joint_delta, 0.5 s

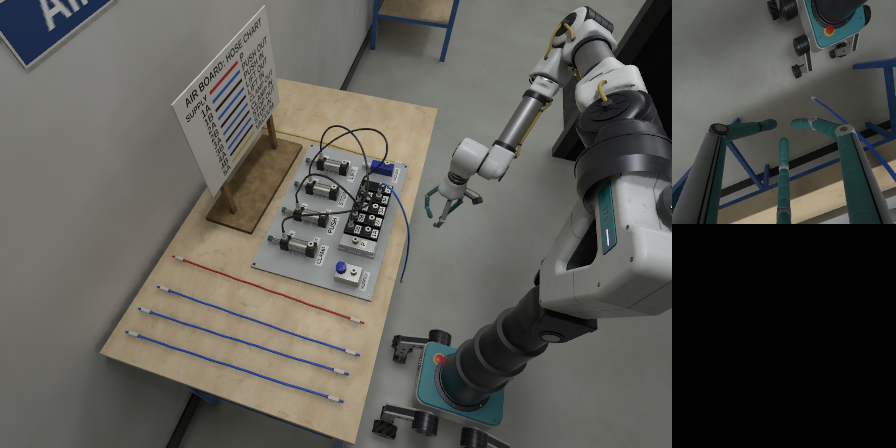R joints 46 87 -112 133 27 -46 36, 241 -366 807, 8 4 -100, 80 59 9, 25, tips 0 -19 200, 16 9 199, -17 9 199. Torso joints 496. Base. Camera 330 417 1841, 18 -53 -83, -95 -31 -1

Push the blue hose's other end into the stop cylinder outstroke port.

R446397424373237543891501t500500500i500500500m500500500 T502 B500500500
